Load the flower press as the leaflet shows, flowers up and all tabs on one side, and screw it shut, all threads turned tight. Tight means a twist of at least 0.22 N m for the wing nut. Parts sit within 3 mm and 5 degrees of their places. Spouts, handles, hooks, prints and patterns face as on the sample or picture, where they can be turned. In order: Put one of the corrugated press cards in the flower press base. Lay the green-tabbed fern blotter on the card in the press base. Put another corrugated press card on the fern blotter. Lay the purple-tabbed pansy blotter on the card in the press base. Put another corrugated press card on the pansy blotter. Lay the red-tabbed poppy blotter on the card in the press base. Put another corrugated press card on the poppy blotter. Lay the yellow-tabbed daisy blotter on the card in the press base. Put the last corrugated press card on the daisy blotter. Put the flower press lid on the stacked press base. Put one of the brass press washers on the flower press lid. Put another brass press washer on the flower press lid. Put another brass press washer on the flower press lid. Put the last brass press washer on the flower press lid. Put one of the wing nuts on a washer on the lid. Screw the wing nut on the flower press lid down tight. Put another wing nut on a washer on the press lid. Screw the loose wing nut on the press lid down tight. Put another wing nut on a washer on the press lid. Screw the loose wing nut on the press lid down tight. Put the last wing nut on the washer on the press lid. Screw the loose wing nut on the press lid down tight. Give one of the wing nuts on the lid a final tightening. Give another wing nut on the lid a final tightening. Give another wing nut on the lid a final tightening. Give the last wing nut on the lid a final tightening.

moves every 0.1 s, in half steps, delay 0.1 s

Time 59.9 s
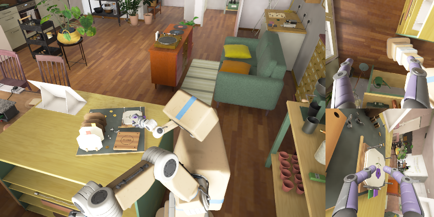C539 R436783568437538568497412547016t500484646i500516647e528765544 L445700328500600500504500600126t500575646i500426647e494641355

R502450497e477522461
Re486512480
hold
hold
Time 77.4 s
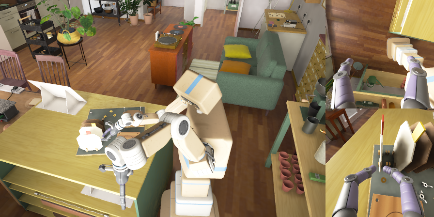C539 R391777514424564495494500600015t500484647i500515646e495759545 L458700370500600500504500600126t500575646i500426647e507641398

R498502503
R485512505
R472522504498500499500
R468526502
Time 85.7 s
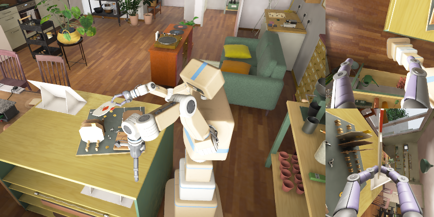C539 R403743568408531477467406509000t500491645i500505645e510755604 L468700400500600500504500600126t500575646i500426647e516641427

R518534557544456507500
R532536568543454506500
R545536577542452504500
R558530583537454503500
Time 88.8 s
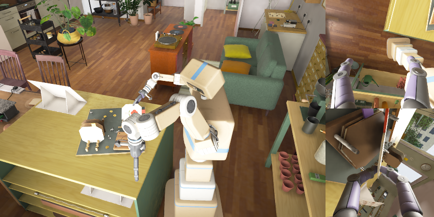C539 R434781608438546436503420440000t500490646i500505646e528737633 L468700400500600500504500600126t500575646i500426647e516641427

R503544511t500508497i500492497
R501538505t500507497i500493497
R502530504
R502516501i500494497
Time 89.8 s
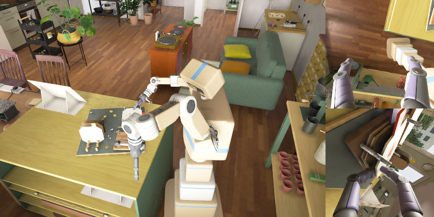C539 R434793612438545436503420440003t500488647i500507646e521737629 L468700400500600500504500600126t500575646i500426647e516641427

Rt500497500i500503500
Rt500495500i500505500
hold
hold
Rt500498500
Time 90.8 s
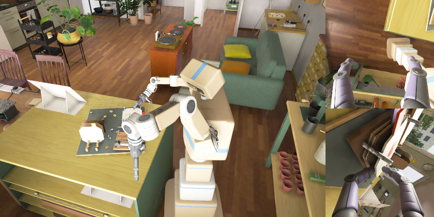C539 R433794613438546436503420440012t500484646i500512646e519736629 L468700400500600500504500600126t500575646i500426647e516641427

R501460526t500497501
R500436521502500501500t500501500i500501500
R495430497505500503500t500502499i500502500
R489436475510502506500t500503499
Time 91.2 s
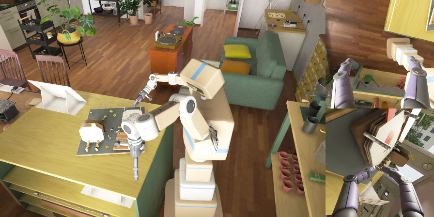C539 R433787619438546436503420440015t500481647i500512646e517731630 L468700400500600500504500600126t500575646i500426647e516641427

R483442462516504509500
R471462439526506515500i500501501
R458482410535508520500
R451494395537510524500
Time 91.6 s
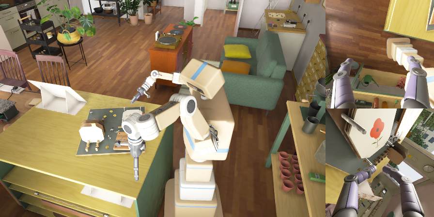C539 R428777612434549443506428431014t500484646i500514646e527735633 L468700400500600500504500600126t500575646i500426647e516641427

R448496391536510526500
R450498392537510524500
R451500390537510524500
R450500392537510524500
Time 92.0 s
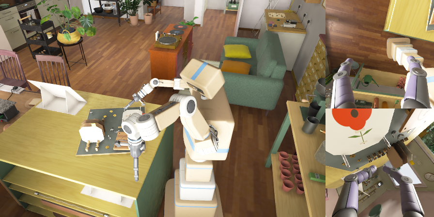C539 R418777591423550461511450414014t500484646i500515647e526746627 L468700400500600500504500600126t500575646i500426647e516641427

R450502392537510524500
R451502390540510523500
R450504392540510523500
R446508399536510521500
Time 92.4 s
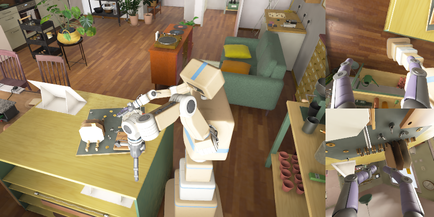C539 R406777571413544480510476403014t500484646i500515647e518755612 L468700400500600500504500600126t500575646i500426647e516641427

R440510409533508519500
R444510437524506514500
R455508467513502510500
R475506488
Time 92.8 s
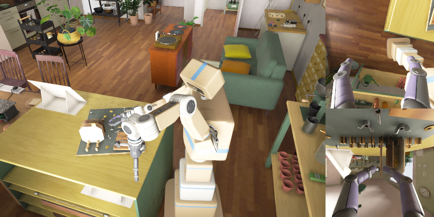C539 R394779553407536494506498400014t500484646i500515647e507757594 L468700399500600500504500600126t500575646i500426647e516641427

R490500497
hold
hold
hold
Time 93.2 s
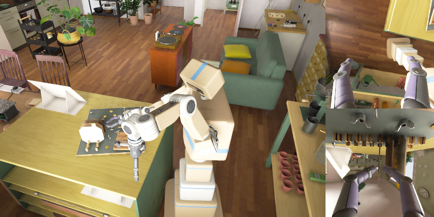C539 R391780552406534494506500400014t500484646i500515647e504756590 L468700400500600500504500600126t500575646i500426647e516641427

hold
R502498504
R501500505
hold
hold
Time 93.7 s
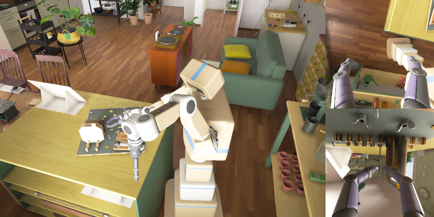C539 R390781552406534494506500400014t500484646i500515647e504756590 L468700400500600500504500600126t500575646i500426647e516641427

hold
R484502500
R466506499
R462510498498500499500
R469508498
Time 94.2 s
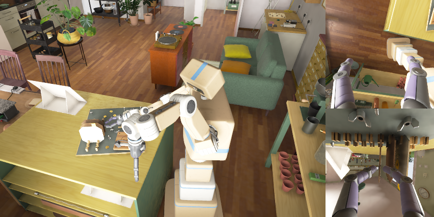C539 R387782552406534494506500400014t500484646i500515647e502755587 L468700400500600500504500600126t500575646i500426647e516641427

R484504500
hold
hold
hold
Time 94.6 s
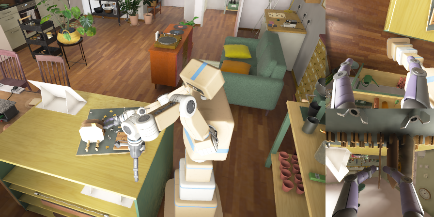C539 R382783552406535494506500400014t500484646i500514647e499752583 L468700399500600500504500600126t500575646i500426647e516641427

L503498502
hold
Rt500505500i500494500
hold
Rt500505500
Rt500505500i500494500
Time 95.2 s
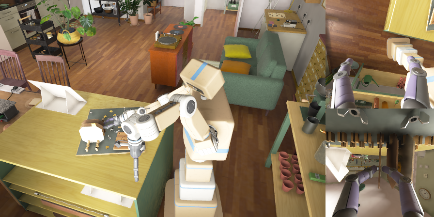C539 R382783552406535494506500400007t500488646i500511647e499752583 L468700400500600500504500600126t500575646i500426647e516641427

Rt500505500i500495500
Rt500501500i500498499
Rt500510495i500483491
Rt500520488i500469480
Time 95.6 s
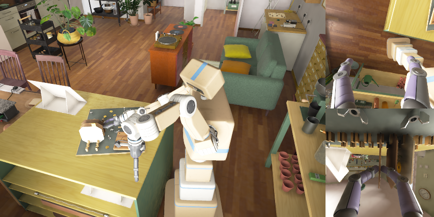C539 R382783552406535494506500400001t500491647i500508648e499752583 L468700400500600500504500600126t500575646i500426647e516641427

Rt500527482i500461471
Rt500526483i500462472
Ri500462473
Rt500525485
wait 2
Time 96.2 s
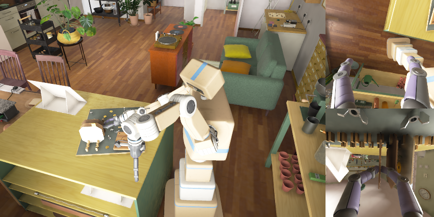C539 R382784552406535494506500400000t500493645i500507646e499752583 L468700399500600500504500600126t500575646i500426647e516641427

R503482502
R503456502
R508428502
R521410503
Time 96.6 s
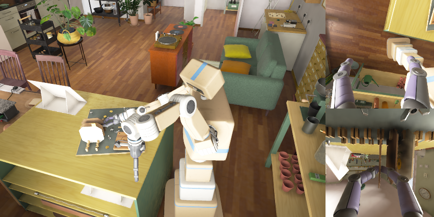C539 R382778552406535494506500400000t500493645i500507646e499752584 L468700400500600500504500600126t500575646i500426647e516641427

R543408509496502500500
R569418520488502500500
R577448538473506498500
R569486561455510497500e559534553
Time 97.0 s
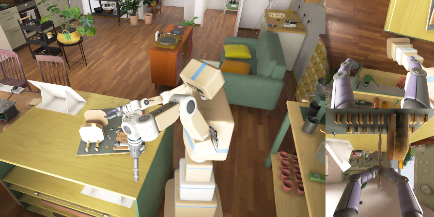C539 R392761554406535493505494400000t500493645i500507646e502752594 L468700399500600501504499600126t500575646i500426647e516641427

R553516575443514494500
R549528582439514494500
R552528581437514493500
R556524582439512494500
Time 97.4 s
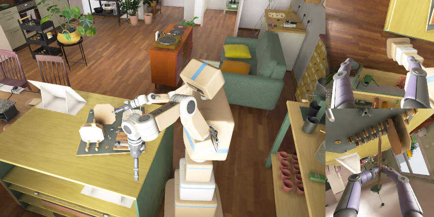C539 R403765569407535488495456410000t500493645i500507646e515760603 L468700400500600500504500600126t500575646i500426647e516641427

R562518580440512492500
R567512579439512490500
R575506574438512487500
R584502570437510484500
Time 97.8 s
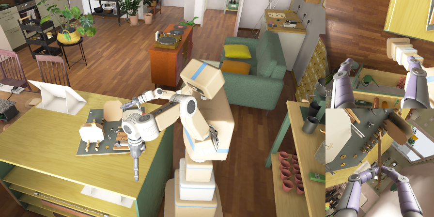C539 R416768586408534481484423438000t500493645i500507646e531764611 L468700400500600500504500600126t500575646i500426647e516641427

R590498560440506479500
R595494551442506473500
R593496538445504470500
R591508528449502468500
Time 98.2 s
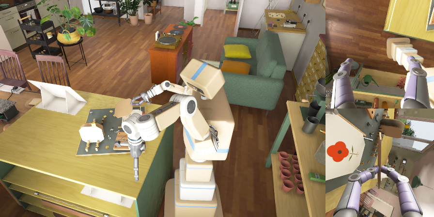C539 R435768597412539471468409475000t500493645i500507646e547760622 L468700400500600500504500600126t500575646i500426647e516641427

R572524516461500472500
R538540506477500484500
R513538501
R501520498
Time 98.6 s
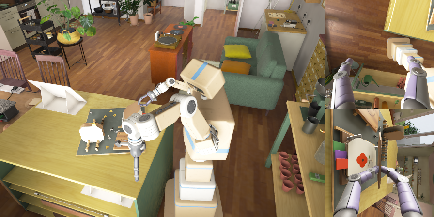C539 R447775600419544462453412497000t500493645i500507646e556756626 L468700400500600500504500600126t500575646i500426647e516641427

R501504498501500498500
hold
hold
hold
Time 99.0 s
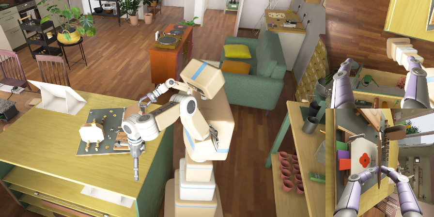C539 R447776600419545462453412497000t500493645i500507646e557757625 L468700400500600500504500600126t500575646i500426647e516641427

hold
hold
R502496497
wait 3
R494508499499500502500t500520489i500468480
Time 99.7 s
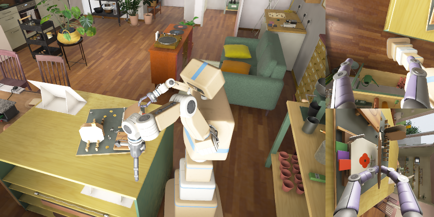C539 R447776600419545462453412497000t500493645i500507646e557757625 L468700400500600500504500600126t500575646i500426647e516641427

R489520498t500515493i500475486
R495532497t500512494i500479489
R505538499t500510495i500482491
R513546498t500509496i500485493
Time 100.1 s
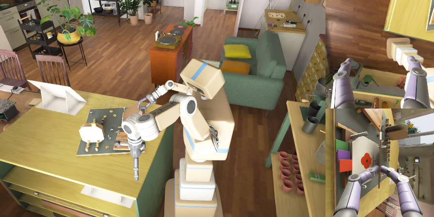C539 R445782600419544462453412498000t500492646i500507646e556759623 L468700400500600500504500600126t500575646i500426647e516641427

R514544499500500500500t500508496i500487494
R513542498t500507497i500489495
R507532500i500490496
R505518499t500507497i500491496
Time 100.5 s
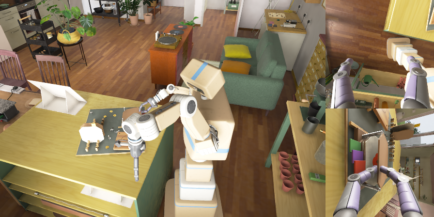C539 R447791600419544461453412498000t500490646i500506646e559761620 L468700400500600500504500600126t500575646i500426647e516641427

Ri500492497
R503498499
hold
Rt500505498i500494498
Rt500502499i500498499
Rt500499500i500501500
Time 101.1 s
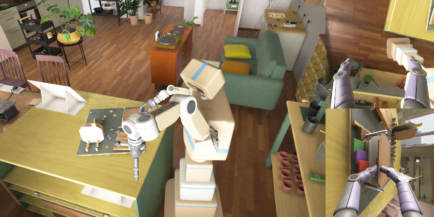C539 R448792600419544461453412498000t500490646i500507646e559762620 L468700400500600500504500600126t500575646i500426647e516641427

Rt500497500i500503500
Rt500495500i500505500
Rt500494499i500507500
Rt500494499i500507500
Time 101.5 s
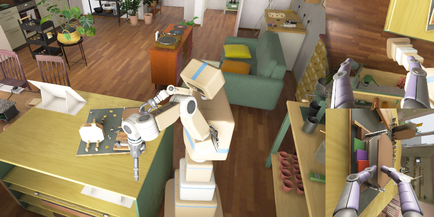C539 R448793600419544461453412498007t500487646i500510646e559762620 L468700400500600500504500600126t500575646i500426647e516641427

Ri500504500
Rt500495500
R510498499t500496501
R517498498
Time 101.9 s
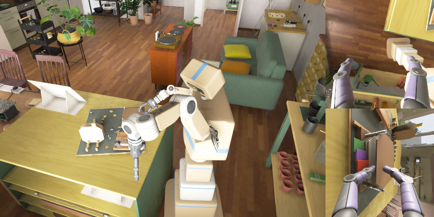C539 R448792600419544461453412498015t500484645i500515646e559762620 L468700400500600500504500600126t500575646i500426647e516641427

R526496499t500496502
R530490501
R530464501
R525436496502498501500t500499501
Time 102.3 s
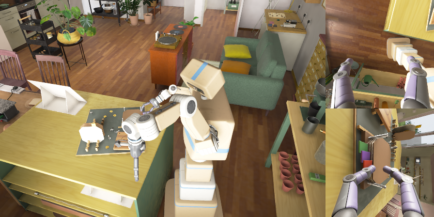C539 R453791600419544461453412498018t500481646i500515646e563761620 L468700400500600500504500600126t500575646i500426647e516641427

R505420480511496504500t500503500
R480422458525492508500
R453446433541488513500t500503499
R434476419551486516500
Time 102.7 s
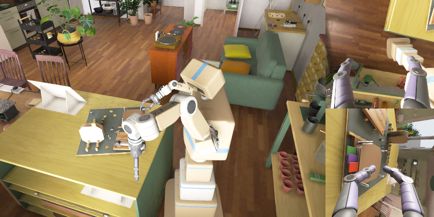C539 R451777595419546464457411485016t500483646i500515646e563758624 L468700400500600500504500600126t500575646i500426647e516641427

R426496413556486519500
R429500412556486519500
R430500410557486517500
R428500409557484517500
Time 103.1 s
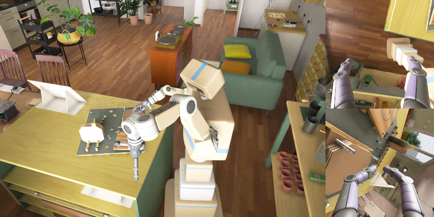C539 R436776578416548474471420448015t500484646i500515646e546763618 L468700400500600500504500600126t500575646i500426647e516641427

R426502408557484517500
R428504409556486519500
R429504412556486519500
R430504413557486517500
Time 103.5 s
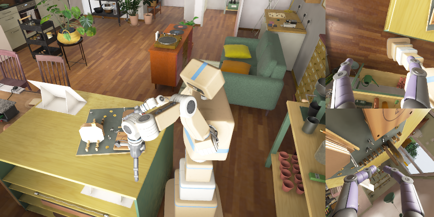C539 R421777559412545483486444418015t500484646i500515646e530768603 L468700400500600500504500600126t500575646i500426647e516641427

R429504412559486518500
R427506415556486519500
R423506422553488517500
R422508431546488516500
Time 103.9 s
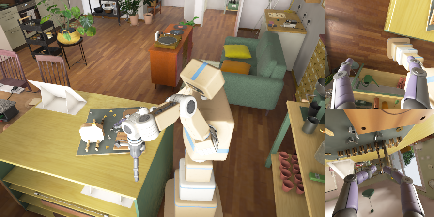C539 R405778542409539491501480402015t500484646i500515646e513763591 L468700400500600500504500600126t500575646i500426647e516641427

R433510452532492512500
R450510475518496506500
R472506493
hold
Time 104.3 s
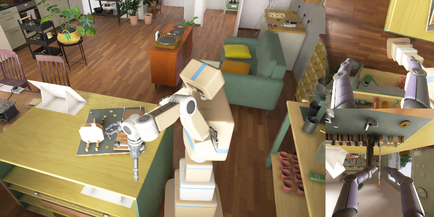C539 R392780533407535495506500400015t500484646i500515646e501756578 L468700399500600500504500600126t500575646i500426647e516641427

hold
hold
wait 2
R502498504
hold
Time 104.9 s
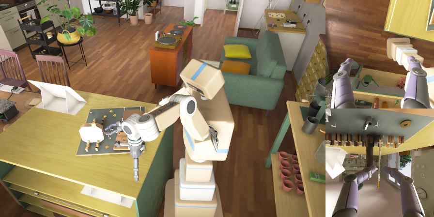C539 R391780533407535494506500400015t500484646i500515646e501756576 L468700399500600500504500600126t500575646i500426647e516641427

hold
R502498504
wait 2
R486502501
R468508500501500503500
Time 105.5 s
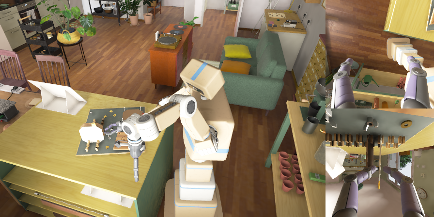C539 R391781533407535494506500400015t500484646i500515646e501756577 L468700399500600500504500600126t500575646i500426647e516641427

R461510500
R468510500
R483504502
hold
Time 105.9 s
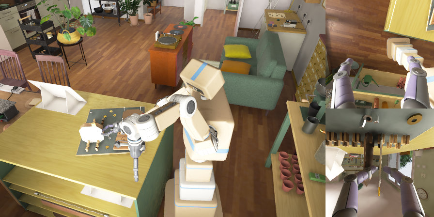C539 R384783533406534495506500400015t500484646i500515646e497751570 L468700399500600500504500600126t500575646i500426647e516641427

hold
R503496502
hold
hold
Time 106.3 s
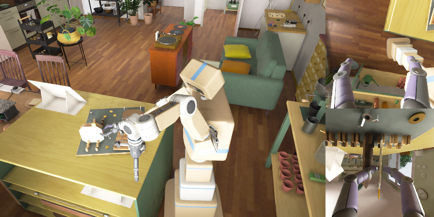C539 R383784533406534495506500400015t500484646i500515646e497751568 L468700400500600500504500600126t500575646i500426647e516641427

hold
hold
R505496503
R505494503
hold
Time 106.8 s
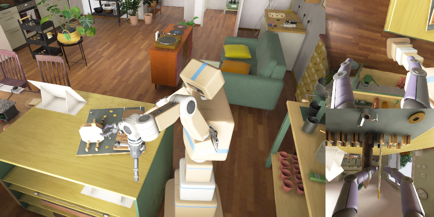C539 R383784533406534494506500400015t500484646i500515646e497751568 L468700399500600500504500600126t500575646i500426647e516641427

hold
hold
Rt500504500i500496500
hold
Rt500504500i500496500
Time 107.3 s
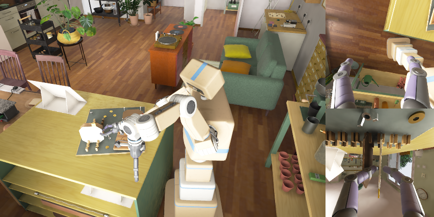C539 R383783533406534495506500400012t500486646i500514646e497751569 L468700399500600500504500600126t500575646i500426647e516641427

Rt500504500i500496500
Rt500504500i500496500
Rt500504500i500496500
Rt500504500i500496500
